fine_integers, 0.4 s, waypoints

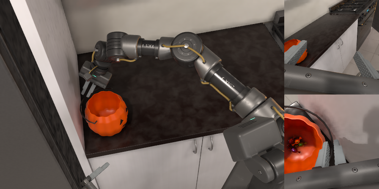R 766 -158 169, 32 42 -85, 86 26 45, 12. L 392 106 271, -4 -96 -29, -89 16 -42, 110. Camera 52 378 1160, 40 -50 -77, -82 -57 -7
76572,-15829,16883,16977,24684,8475,1195,39157,10600,27139,10809,-18108,13069,11000

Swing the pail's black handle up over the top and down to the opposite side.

77779,-14136,13497,16986,24662,8599,1195,39146,10592,27139,10807,-18108,13072,11000
